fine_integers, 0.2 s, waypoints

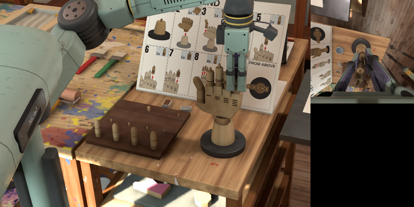R 497 -499 193, 0 0 -100, -99 14 0, 16. Base. Camera -573 -428 799, 84 10 -53, 8 -100 -6
49667,-49860,19288,20549,-23753,6,1596,0,0,0

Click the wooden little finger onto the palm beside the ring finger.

49673,-49863,19289,20549,-23752,12,2616,-1,8,0
